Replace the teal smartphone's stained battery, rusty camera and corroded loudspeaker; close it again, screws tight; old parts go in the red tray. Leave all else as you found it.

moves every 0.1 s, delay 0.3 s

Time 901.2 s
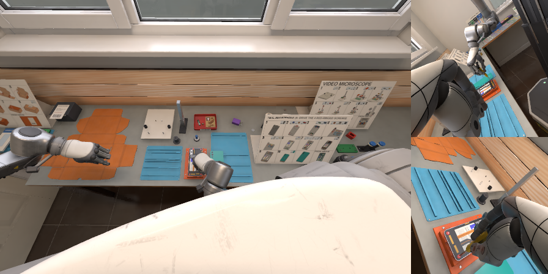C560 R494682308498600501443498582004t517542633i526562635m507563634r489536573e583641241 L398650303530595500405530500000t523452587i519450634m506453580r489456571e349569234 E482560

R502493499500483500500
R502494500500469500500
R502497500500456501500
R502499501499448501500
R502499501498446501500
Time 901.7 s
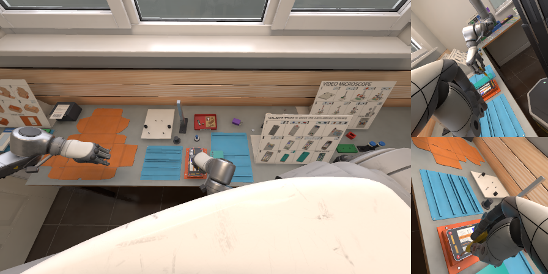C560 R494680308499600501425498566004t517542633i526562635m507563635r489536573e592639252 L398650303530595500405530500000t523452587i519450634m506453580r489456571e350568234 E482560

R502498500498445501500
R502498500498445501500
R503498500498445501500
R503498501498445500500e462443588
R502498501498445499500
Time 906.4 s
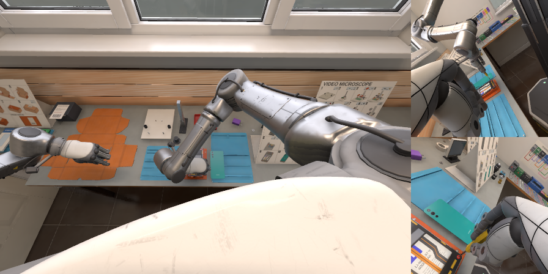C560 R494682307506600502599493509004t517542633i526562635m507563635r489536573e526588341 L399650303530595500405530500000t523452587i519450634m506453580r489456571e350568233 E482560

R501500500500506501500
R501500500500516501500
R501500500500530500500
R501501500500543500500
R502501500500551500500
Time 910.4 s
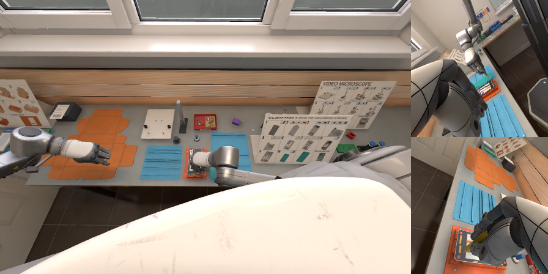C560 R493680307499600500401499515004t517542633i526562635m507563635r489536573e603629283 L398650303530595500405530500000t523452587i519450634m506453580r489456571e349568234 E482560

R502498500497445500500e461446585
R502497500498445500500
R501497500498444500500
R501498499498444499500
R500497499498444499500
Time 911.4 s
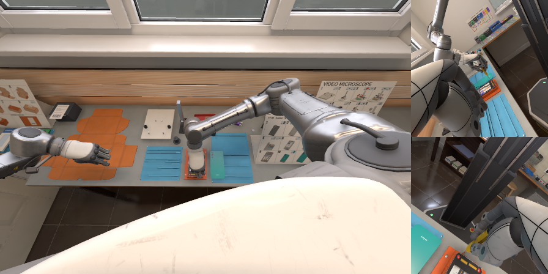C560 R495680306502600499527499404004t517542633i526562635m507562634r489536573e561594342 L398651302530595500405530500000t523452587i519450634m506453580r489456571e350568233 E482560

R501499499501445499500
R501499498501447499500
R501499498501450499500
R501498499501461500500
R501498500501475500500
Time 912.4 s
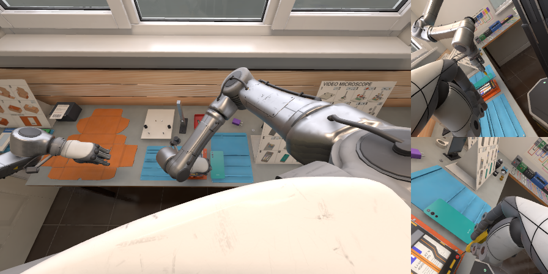C560 R495680307501600502600499508004t517542633i526562635m507563635r489536573e530588342 L399650303530595500405530500000t523452587i519450634m506453580r489456571e350568233 E482560

R498501500
R500502500500500499500
R502503500
R502503499
hold
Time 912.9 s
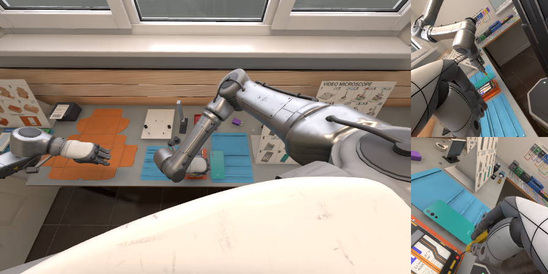C560 R495681307506600502599494509004t517542633i526562635m507563635r489536573e527588341 L399651303530595500405530500000t523452587i519450634m506453580r489456571e350568233 E482560

R501500499
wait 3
R501500500
hold
R501501499
R501502499
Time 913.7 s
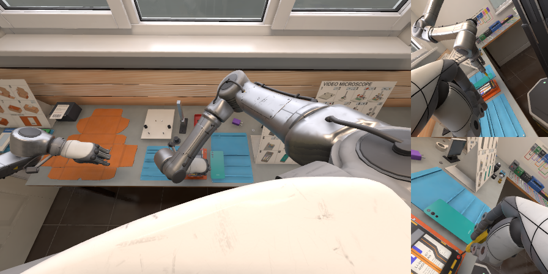C560 R495682307506600503599494509004t517542633i526562635m507563635r489536573e527589341 L399651303530595500405530500000t523452587i519450634m506453580r489456571e350568233 E482560

hold
R501500500500502500500
R501500500500511500500
R501500500500522500500
R501500500500536501500
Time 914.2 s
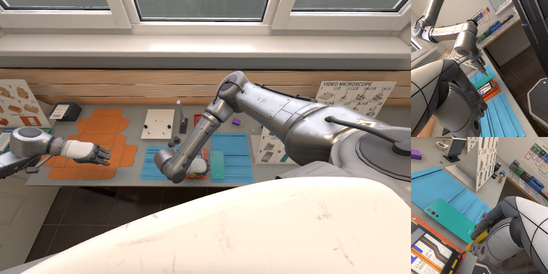C560 R494682307506600503599494509004t517542633i526562635m507563635r489536573e527590341 L399651303530595500405530500000t523452587i519450634m506453580r489456571e350568233 E482560

R501501500500547501500
R501501500500552500500
R502501500500553500500
R502501500500553501500
R502501501500553501500
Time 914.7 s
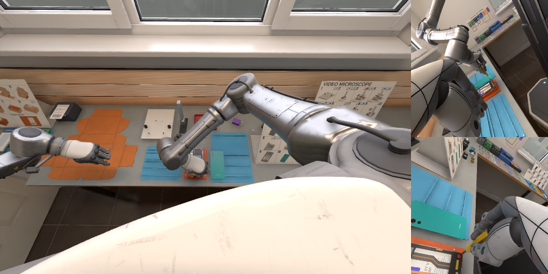C560 R494682307506600499588494452004t517542633i526562635m507563634r489536573e540593342 L399651303530595500405530500000t523452587i519450634m506453580r489456571e350568233 E482560

R502501500500553501500
R502501500500554501500
R503501500500554501500
R503502499501553501500
R503502499501553501500
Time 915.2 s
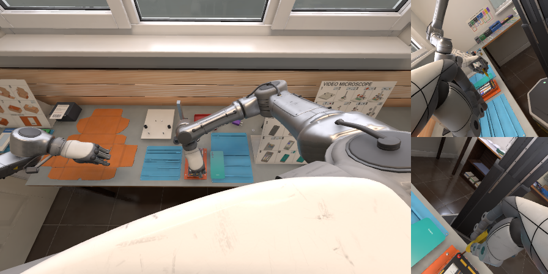C560 R494682307504600495521495402004t517542633i526562635m507563634r489536573e561597341 L399651303530595500405530500000t523452587i519450634m506453580r489456571e350568233 E482560

R502501499501552501500
R502501498502551501500
R502501498502550501500
R502502498502550501500
R501502498502551501500
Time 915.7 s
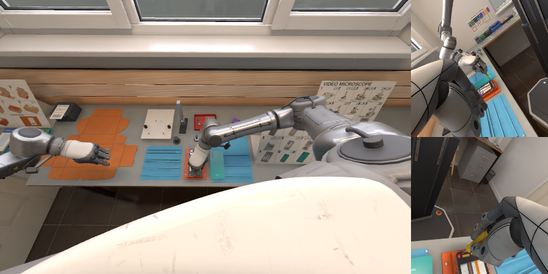C560 R494682307500600495426497433004t517542633i526562635m507563634r489536573e595606323 L398650303530595500405530500000t523452587i519450634m506453580r489456571e349568233 E482560

R501502498502553500500
R501501498502554499500
R501501498502554499500
R501502499502553498500
R502502499501544498500
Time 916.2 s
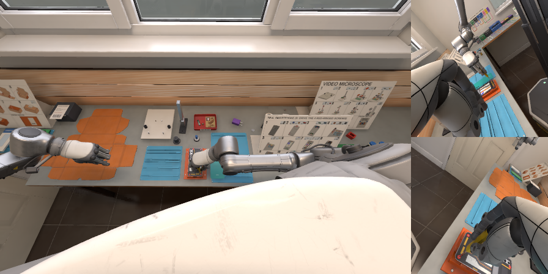C560 R493682307497600498402497518004t517542633i526562635m507563634r489536573e603631278 L398650303530595500405530500000t523452587i519450634m506453580r489456571e349568233 E482560

R502502498501532499500
R502502499502517499500
hold
hold
hold
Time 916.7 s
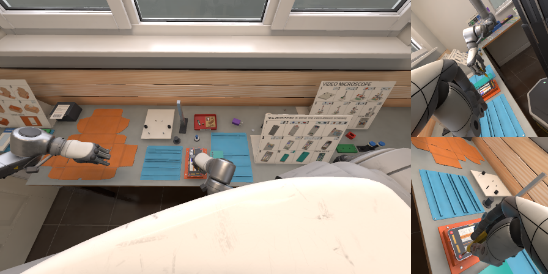C560 R494683308497600500441498580004t517542633i526562635m507563634r489536573e584641241 L398651303530595500405530500000t523452587i519450634m506453580r489456571e350569234 E482560

hold
R501498499500500500500
R501497498500499500500
R501495499500492500500
R500493499500483500500
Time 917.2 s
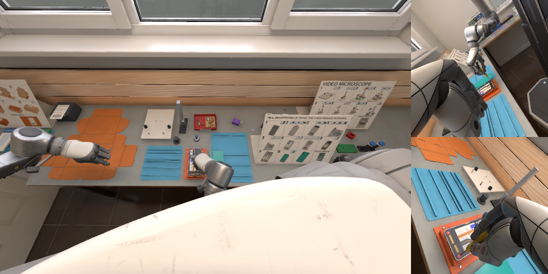C560 R494682308498600501442498582004t517542633i526562635m507563634r489536573e583641240 L398651303530595500405530500000t523452587i519450634m506453580r489456571e349569234 E482560

R501494500499469500500
R501496500499456500500
R501498500499448500500
R501499500499445501500
R502498500498445501500
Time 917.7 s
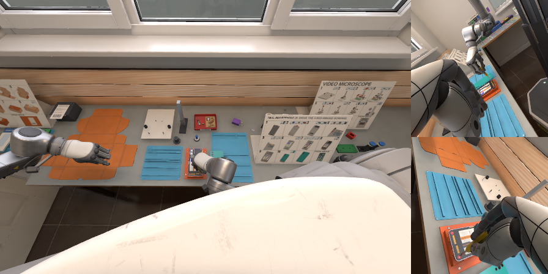C560 R494680307498600500419499559004t517542633i526562635m507563635r489536573e597637261 L398650303530595500405530500000t523452587i519450634m506453580r489456571e350569234 E482560

R503498500498445500500
R502498500498445500500
R502498500498445500500e462447586
R501497500498444500500
R501497499498444500500e442469552
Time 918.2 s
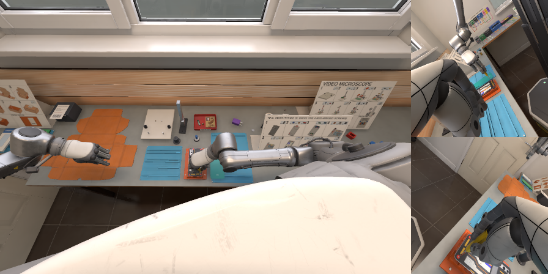C560 R494681306500600500406500466004t517542633i526562635m507562634r489536573e600612314 L398650303530595500405530500000t523452587i519450634m506453580r489456571e349568233 E482560

R500497499498444499500
R500498498498444499500
R500498498499444499500
R501498498499444499500
R501498499500446499500
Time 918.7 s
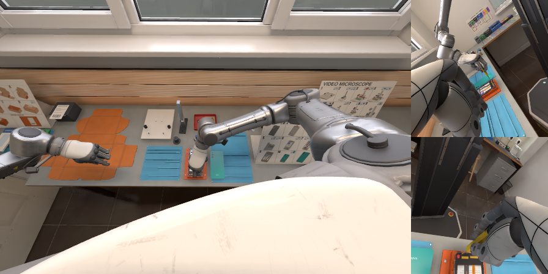C560 R494680306501600499478499403004t517542633i526562635m507562634r489536573e573597339 L398651302530595500405530500000t523452587i519450634m506453580r489456571e349568233 E482560

R501499499500450498500
R501499499500462498500
R501499499500475499500
R501499500501487500500
hold
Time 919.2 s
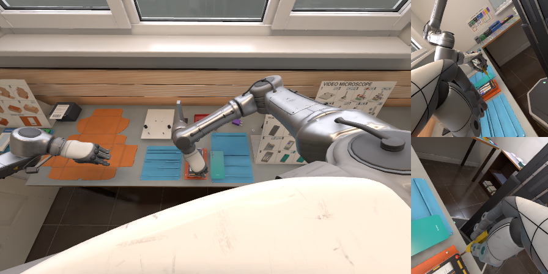C560 R495680306502600499565498424004t517542633i526562635m507562634r489536573e548593343 L399651303530595500405530500000t523452587i519450634m506453580r489456571e350568233 E482560

R501499499
hold
hold
R500499501499500498500
R499499502497500497500
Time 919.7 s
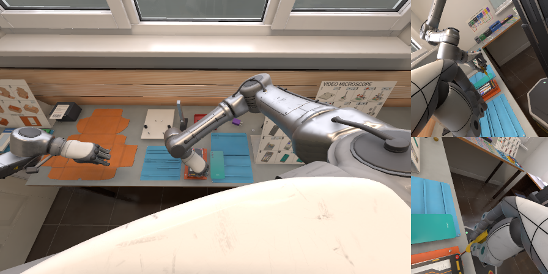C560 R495680306503600501576498436004t517542633i526562635m507563635r489536573e545593343 L398650303530595500405530500000t523452587i519450634m506453580r489456571e350568233 E482560

R499501502
R501502501
R502503500
R502503499
hold
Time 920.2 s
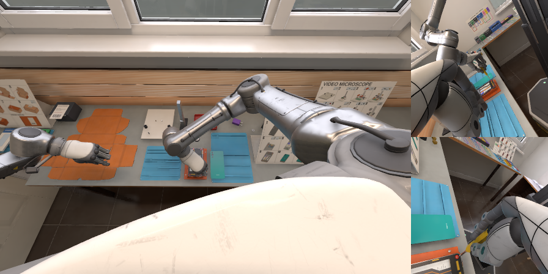C560 R494681307506600498576494436004t517542633i526562635m507563635r489536573e543593342 L399651303530595500405530500000t523452587i519450634m506453580r489456571e350568233 E482560

hold
hold
R501500500
hold
hold
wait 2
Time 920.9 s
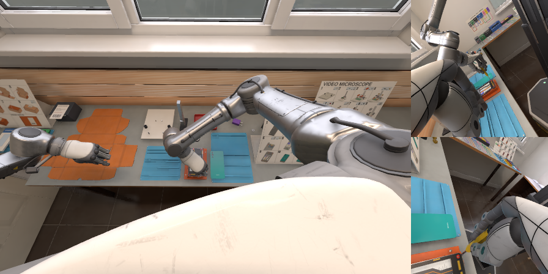C560 R494682307506600498576494436004t517542633i526562635m507563635r489536573e543594342 L399651303530595500405530500000t523452587i519450634m506453580r489456571e350568233 E482560

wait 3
R502500500
R502501500
R501502500
hold
hold
R502501500500506500500
R502501500500516500500
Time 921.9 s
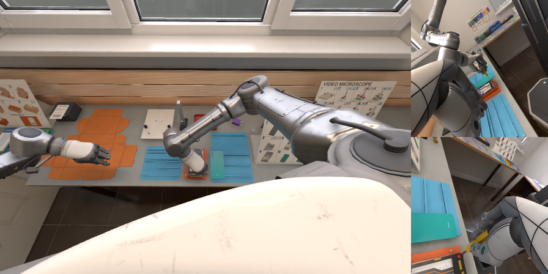C560 R494682307506600498576494436004t517542633i526562635m507563634r489536573e543594342 L398651303530595500405530500000t523452587i519450634m506453580r489456571e350568233 E482560

R502501500500529500500
R501501500501542501500
R502501500500551501500
R503501500500553501500
R503501500500554501500
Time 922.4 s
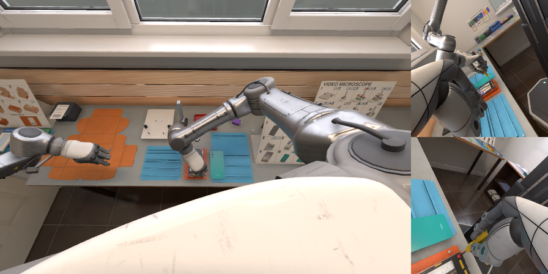C560 R494682307505600497546495412004t517542633i526562635m507563634r489536573e554596342 L399651303530595500405530500000t523452587i519450634m506453580r489456571e350568233 E482560

R502501499501554501500
R502502500501554501500
R502502499501553501500
R502501499501552501500
R502501499501551501500
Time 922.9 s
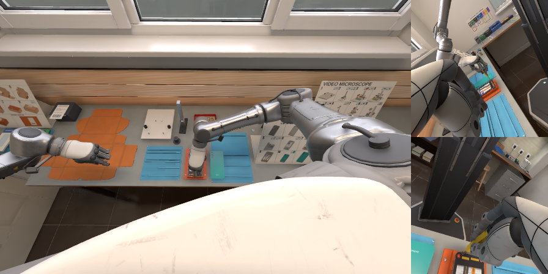C560 R494682307501600495463496407004t517542633i526562635m507563634r489536573e577600336 L398650303530595500405530500000t523452587i519450634m506453580r489456571e349568233 E482560

R502501498501550500500
R501501498502551500500
R501502498502553500500
R501502498502554499500
R502501499502549499500
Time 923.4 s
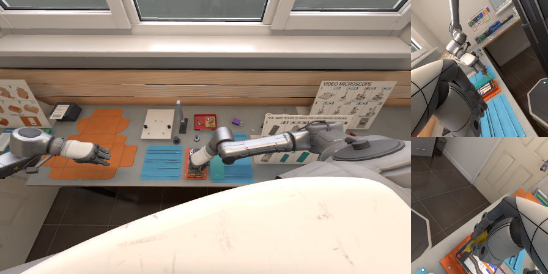C560 R494682307498600497402498482004t517542633i526562635m507563634r489536573e604618303 L398650303530595500405530500000t523452587i519450634m506453580r489456571e349568233 E482560

R502502499502539499500
R502502500502525499500
hold
R502502500501503499500
hold
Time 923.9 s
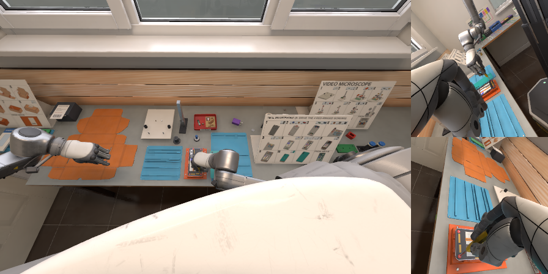C560 R494683308498600499416499554004t517542633i526562635m507563634r489536573e597637262 L398651303530595500405530500000t523452587i519450634m506453580r489456571e349569234 E482560

hold
hold
R501497499500500500500
R501495499
R501493500
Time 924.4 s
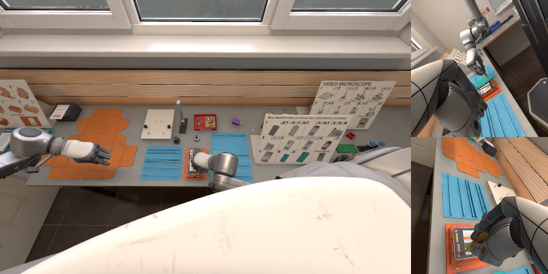C560 R494683308498600500417499556004t517542633i526562635m507563634r489536573e596637260 L398651303530595500405530500000t523452587i519450634m506453580r489456571e349569234 E482560

R501493499
R502495499
hold
hold
hold
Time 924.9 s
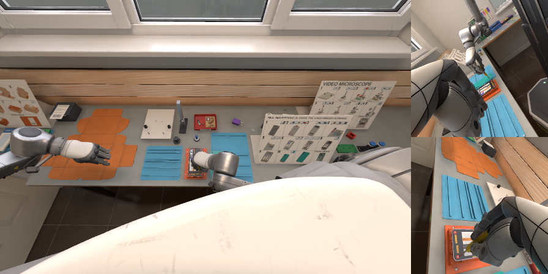C560 R494680307498600500417499556004t517542633i526562635m507563635r489536573e596637260 L398651303530595500405530500000t523452587i519450634m506453580r489456571e349569234 E482560

hold
R501499500500495500500
R501499500500488500500
R501498500500475501500
R501498499500464501500
R501499500500456501500
R501499500499451501500
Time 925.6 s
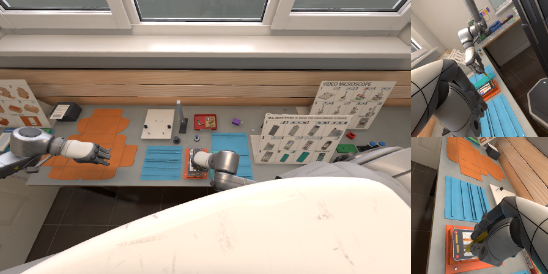C560 R494680308499600500411499546004t517542633i526562635m507563635r489536573e601634270 L398651303530595500405530500000t523452587i519450634m506453580r489456571e349569234 E482560

R502499500498449501500
R502498500498449501500
R502498500498449500500e463449579
R501498500498449500500
R500498499498449500500
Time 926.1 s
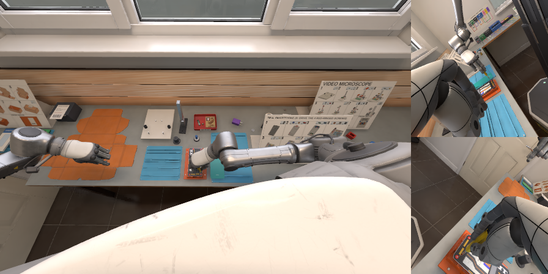C560 R494680307498600500407498465004t517542633i526562635m507563635r489536573e601610316 L398651303530595500405530500000t523452587i519450634m506453580r489456571e349568233 E482560

R500497499498449500500
R500497498498449499500
R500498498499449499500
R500499498500449499500
R501499499500449499500
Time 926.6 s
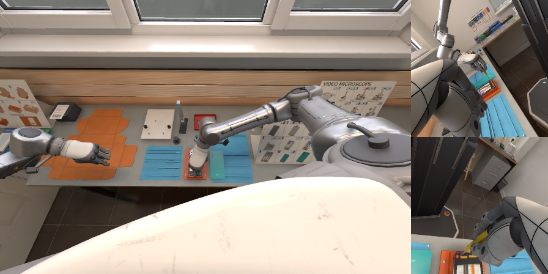C560 R494680307499600498471497404004t517542633i526562635m507562635r489536573e576595340 L398651303530595500405530500000t523452587i519450634m506453580r489456571e349568233 E482560

R501499499500451498500
R501499499500456498500
R500499498500467499500
R501499499500478500500
R501499499501489500500
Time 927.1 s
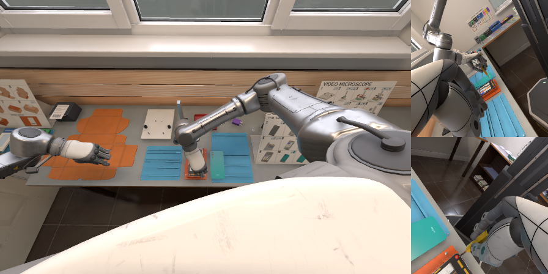C560 R495680306502600498556497417004t517542633i526562635m507562635r489536573e550592344 L398651302530595500405530500000t523452587i519450634m506453580r489456571e350568233 E482560

hold
hold
R501499499500500499500
hold
hold
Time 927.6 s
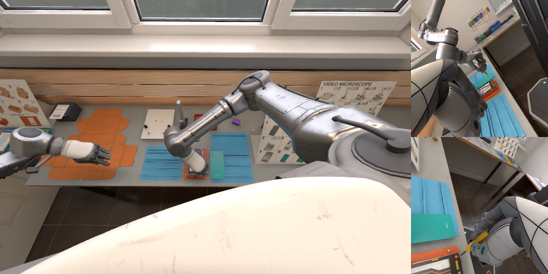C560 R494680306503600499576497435004t517542633i526562635m507563635r489536573e544591344 L399650303530595500405530500000t523452587i519450634m506453580r489456571e350568233 E482560

R501500501
R501500502499500499500
R502502501
R501504500
R501505499
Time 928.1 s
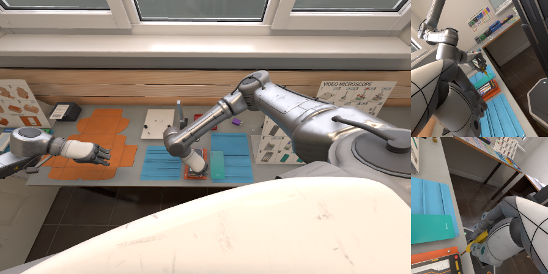C560 R494680307504600499576496435004t517542633i526562635m507563635r489536573e543591344 L399651303530595500405530500000t523452587i519450634m506453580r489456571e350568233 E482560

R501504499
hold
hold
hold
hold
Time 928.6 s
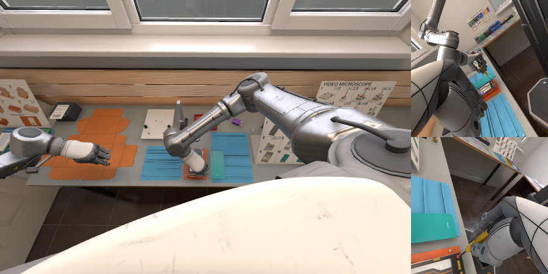C560 R494682307505600498576495435004t517542633i526562635m507563635r489536573e543592343 L399651303530595500405530500000t523452587i519450634m506453580r489456571e350568233 E482560

R502500500
hold
hold
R501499500
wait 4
R502500499
R502501499
R501502499
R501503499
hold
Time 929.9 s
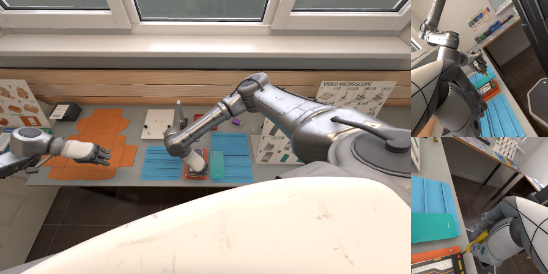C560 R495682307505600498576495435004t517542633i526562635m507563635r489536573e543592343 L399651303530595500405530500000t523452587i519450634m506453580r489456571e350568233 E482560

R501501500500506500500
R501501500500516500500
R502501500500530500500
R502501499500544500500
R502501499501553501500
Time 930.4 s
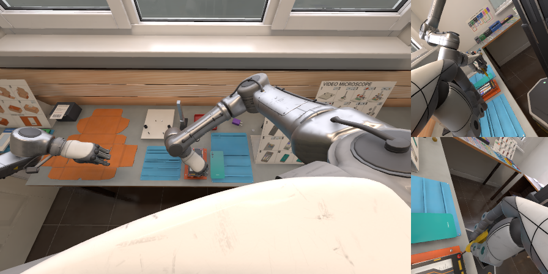C560 R495682307505600498572495431004t517542633i526562635m507562634r489536573e545593343 L399651303530595500405530500000t523452587i519450634m506453580r489456571e350568233 E482560

R502501499501556501500
R503501500501556501500
R503501500501556501500
R502501499501550501500
R502501499501540501500
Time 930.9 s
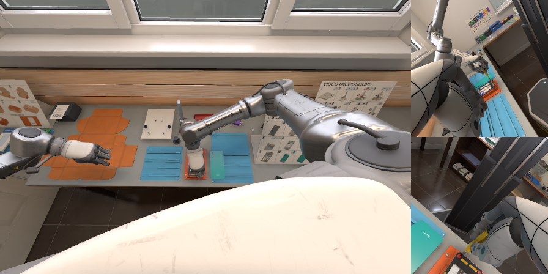C560 R494682307502600496497496400004t517542633i526562635m507562634r489536573e572597339 L398650303530595500405530500000t523452587i519450634m506453580r489456571e349568233 E482560

R501501499500526502500
R501501499500512502500
hold
hold
R501497500
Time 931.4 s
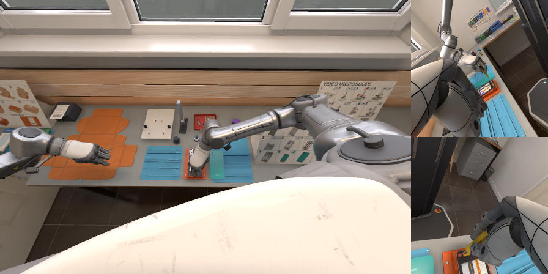C560 R494683307500600497435498424004t517542633i526562635m507563634r489536573e590602330 L398650303530595500405530500000t523452587i519450634m506453580r489456571e349568233 E482560

R501494499
R501492499
R501492499
hold
hold
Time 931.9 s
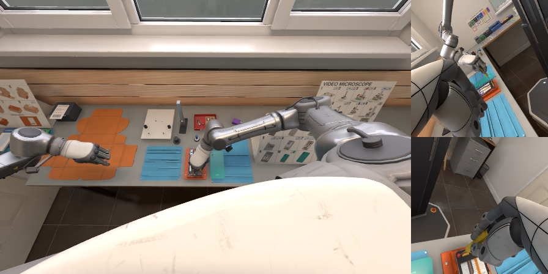C560 R494681307499600497433497426004t517542633i526562635m507563635r489536573e592601329 L398651303530595500405530500000t523452587i519450634m506453580r489456571e349568233 E482560

hold
hold
R502499499500494500500
R502499499500485500500
R501499499500473500500
R500499499500462500500
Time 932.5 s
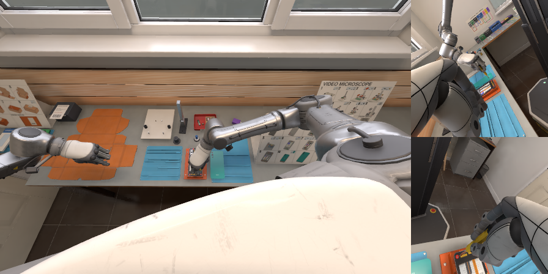C560 R494680307499600497433497426004t517542633i526562635m507563635r489536573e592601330 L398651303530595500405530500000t523452587i519450634m506453580r489456571e349568233 E482560

R499499499499454499500
R499498499499450499500
R500498498499449499500
R501498498500449499500
R501499498500451499500
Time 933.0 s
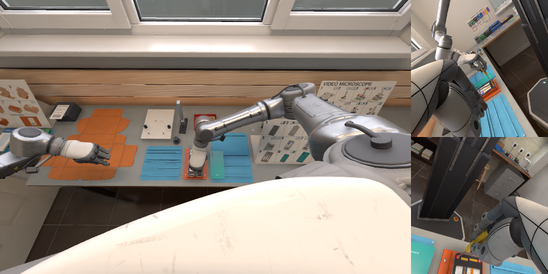C560 R495680307501600497489497401004t517542633i526562635m507563635r489536573e570595341 L398651303530595500405530500000t523452587i519450634m506453580r489456571e349568233 E482560

R500499498500456499500
R500499499500467499500
R501499499500478499500
R501499499500489499500
hold
